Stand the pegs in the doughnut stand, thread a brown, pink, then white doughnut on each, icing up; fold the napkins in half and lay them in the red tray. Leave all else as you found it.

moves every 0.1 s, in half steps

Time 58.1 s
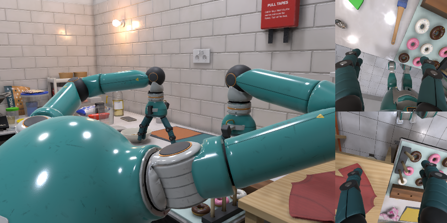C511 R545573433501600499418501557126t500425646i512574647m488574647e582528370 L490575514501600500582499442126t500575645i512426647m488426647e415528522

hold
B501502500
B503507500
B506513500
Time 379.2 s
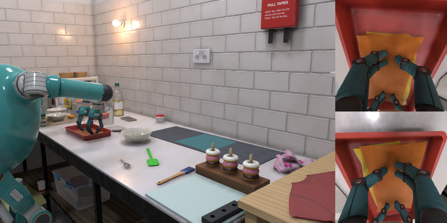C511 R386614689489599491425486436014t500484645i512515646m488515647e418544625 L364613717489599491575514564015t500517645i512485647m488485646e296543729

R502504501 L502502501
L501502503
R502502501 L503502503
R503500503
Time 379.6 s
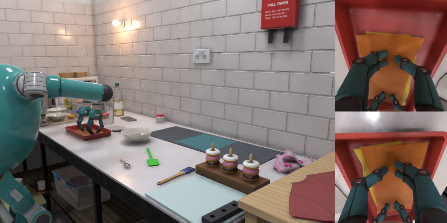C511 R387615689489599491425486436014t500484645i512515646m488515647e418544625 L364614717489599491575514564014t500516645i512485647m488485646e297544729

L504500501t500500501
R503498503 L504500501
L504500501
R504500501 L503500503
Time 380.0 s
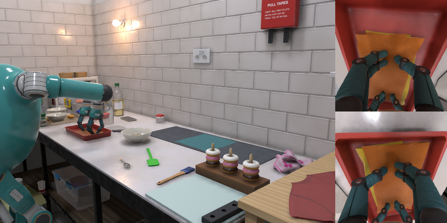C511 R387614690489599491425486436014t500484645i512515646m488515647e418544625 L365614718489599491575514564013t500515646i512485647m488485646e297544729

hold
hold
Lt500501500
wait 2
R500494500 L500494500t500501500
R500486500 L500486500
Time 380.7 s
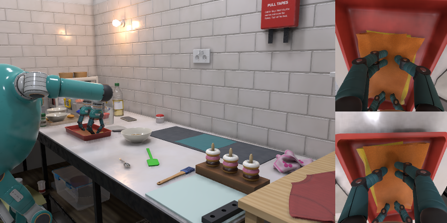C511 R388614690489599491425486436014t500484645i512515646m488515647e418544625 L365613718489599491575514564014t500516646i512485647m488485646e297543729

R500474500 L500476500
R500470500e504478501 L500470500
R500480500 L500478500
hold
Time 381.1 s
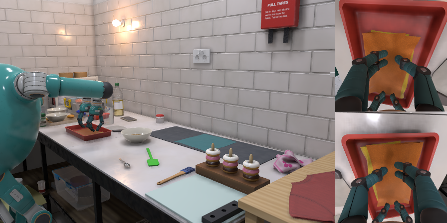C511 R388609690489599492425486436014t500484645i512515646m488515647e419541625 L365608718489599492575514564014t500516646i512485647m488485646e297541729

hold
hold
R502478501t500496500i500505500m500504500 L497478503t500504500i500496500m500496500
R503456503501500498500t500492500i500508500m500508500 L493456508501498498500t500508500i500492500m500492500
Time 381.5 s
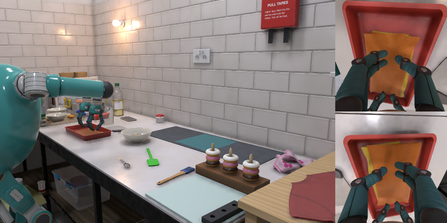C511 R388606690489599492425486436018t500482645i512517646m488517647e419540625 L365605718490599492575513564018t500518646i512483647m488483646e297540730

R506446506507496492500t500493500m500507500 L485446520507496492500t500507500
R509452505511494487500 L475454532511494487500
R510452508514492484500 L472454539513492486500
R512456508514492484500 L472458539513492486500
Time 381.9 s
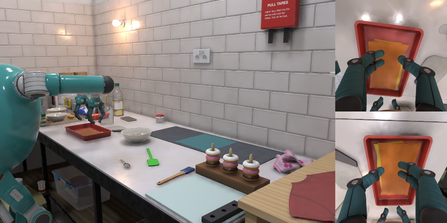C511 R390595692499600500427499431029t500476645i512523646m488523647e421533624 L360595725499600500573501569030t500524646i512477647m488477646e287534734

R510464508511494487500 L476464534511494487500
R511470506510496491500 L480470529508496490500
R507476504507496492500 L484476522507496492500
R505482504504496493500 L489482515506496494500
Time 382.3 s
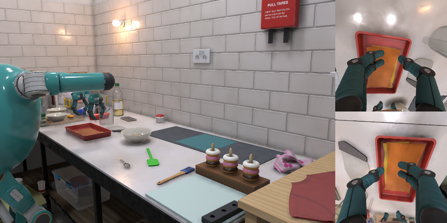C511 R392590693506600506429508430030t500476645i512523646m488523647e422529622 L356589731506600506570492571030t500524646i512477647m488477646e278530736

R501490503 L493492508
hold
hold
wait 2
B500498500
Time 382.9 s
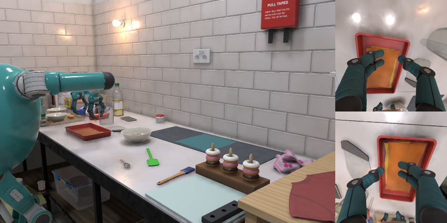C511 R392588693507600507430510429030t500476645i512523646m488523647e422528623 L356588732508599507569490571030t500524646i512477647m488477646e276529736

B499495500
R503500499 B498491499
B497489499
L501498498 B496486499
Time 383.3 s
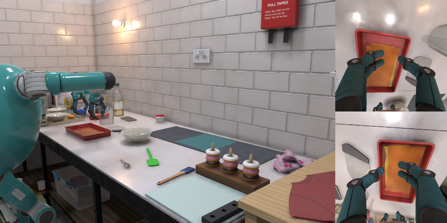C511 R395588690507600507430510429030t500476645i512523646m488523647e424528620 L358588729508599507570490571030t500524646i512477647m488477646e279529734

B496484500
B496482500
B495479499
B494476498
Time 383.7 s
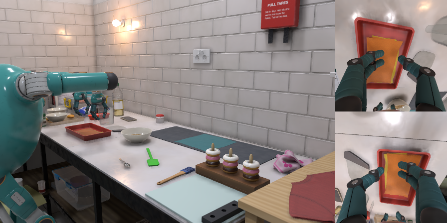C511 R399588684507600507430510429030t500476645i512523646m488523647e428528613 L362588723508599507570490571030t500524646i512477647m488477646e283529727

B494475499
B493473499
B493471499
B492469498
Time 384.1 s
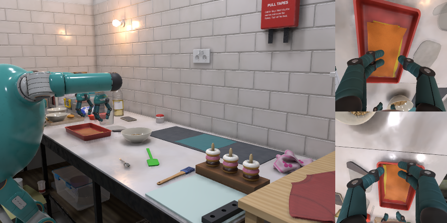C511 R405588675507600507430510429030t500476645i512523646m488523647e435528602 L369588714508599507570490571030t500524646i512477647m488477646e291529717

B492467498
B491465498
B491464498
B491463498
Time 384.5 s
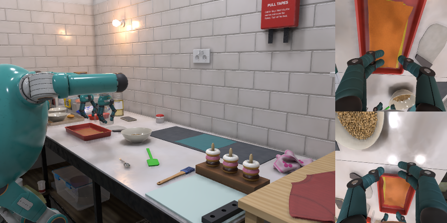C511 R416588660507600507429510430030t500476645i512523646m488523647e444528589 L379588699508599507570490570030t500524646i512477647m488477646e300529704

B491462499
B490461499
B490461498
B490460498
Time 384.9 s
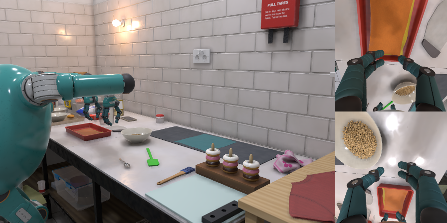C511 R425588645507600507429510430030t500476645i512523646m488523647e453528574 L389588685508599507571490570030t500524646i512477647m488477646e310529690

B490460498
B490460498
B490460498
B490460498
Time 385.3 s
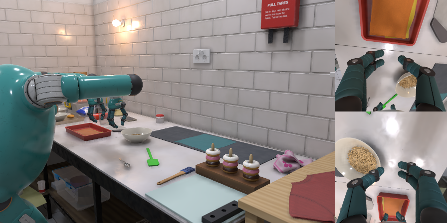C511 R436588630507600506429510431030t500476645i512523646m488523647e463528558 L400588669508599507571490569030t500524646i512477647m488477646e321529675

B490460498
B491461498
B491462498
B491464498
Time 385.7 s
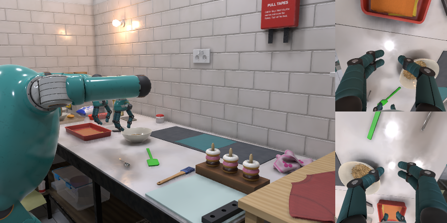C511 R446588615507600506428510431030t500476645i512523646m488523647e473528543 L410588654508599507572490569030t500524646i512477647m488477646e331529661

B491465498
B492466499
B492468499
B492470498
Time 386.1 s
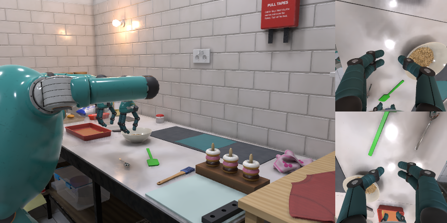C511 R455588601507600506428510431030t500476645i512523646m488523647e481528530 L419588641508599507572490569030t500524646i512477647m488477646e340529648

B493472498
B494473499
B494475499
B494478499
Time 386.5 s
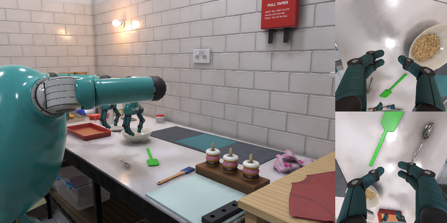C511 R462588591508600506428510432030t500476645i512523646m488523647e488528519 L426588631508599507572490568030t500524646i512477647m488477646e347529638

B495480499
B496483499
B497485499
B497488500
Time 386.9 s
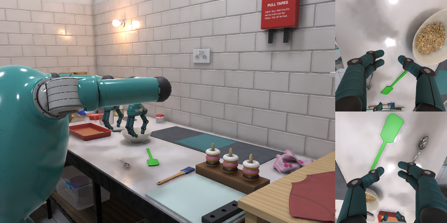C511 R466588584508600506427510432030t500476645i512523646m488523647e492528512 L431588624508599507572490568030t500524646i512477647m488477646e352529632

B497491500
B498493500
hold
B501498500
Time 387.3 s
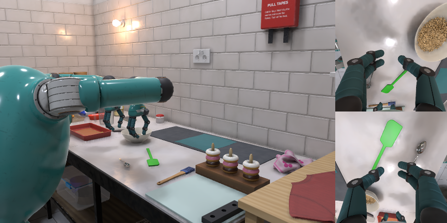C511 R467588581508600506427510432030t500476645i512523646m488523647e494528509 L432588621508599507572490568030t500524646i512477647m488477646e353529629

B507496499
B517490498
B528483498
B538478497
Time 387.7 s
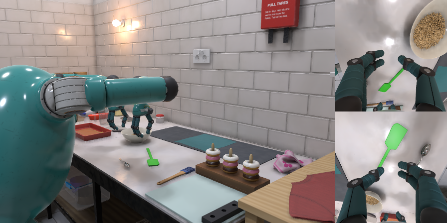C511 R474588583508599506427510432030t500476645i512523646m488523647e501528511 L439587623508599507573489568030t500524646i512477647m488477646e361529631

B546473496
B551470496
B554468496
B556467496
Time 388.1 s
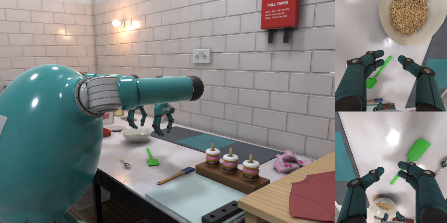C511 R500588588508599506426510433030t500476645i512523646m488523647e525528516 L465588629508599507573490567030t500524646i512477647m488477646e386529638

B555467496
B552469496
B547473496
B541476497
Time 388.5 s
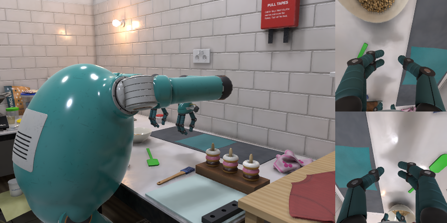C511 R527589594508600506426510434030t500476645i512523646m488523647e551528521 L493588635508599506574490566030t500524646i512477647m488477646e414529644

B533481498
B522487498
B512493499
hold
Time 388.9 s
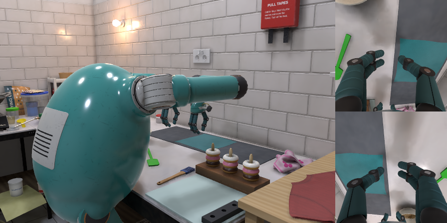C511 R540589596507600506425510434030t500476645i512523646m488523647e563528523 L506588638508600506575490566030t500524646i512477647m488477646e427529648

hold
hold
hold
hold
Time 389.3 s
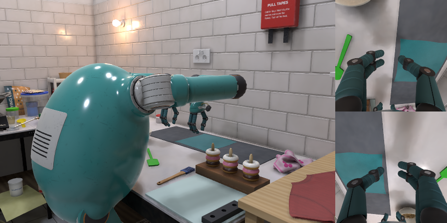C511 R539588596508600506425510434030t500476645i512523646m488523647e563528523 L505588637508599506575490566030t500524646i512477647m488477646e426529648

hold
hold
R506506506 L506506506
R513512513 L515512511
